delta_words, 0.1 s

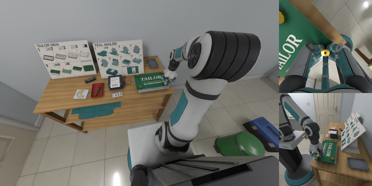R 236 598 525, 0 100 0, -1 0 -100, 20, tips 0 -19 147, 18 -5 147, 10 14 147, -10 15 147, -18 -6 147. Base. Head -11 55. Camera 1468, 0 82 57, 100 0 0

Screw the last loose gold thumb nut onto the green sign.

R down 2 ccw 1 open 1t500499500i501500500m501500500r500501500l499500500 B500500500
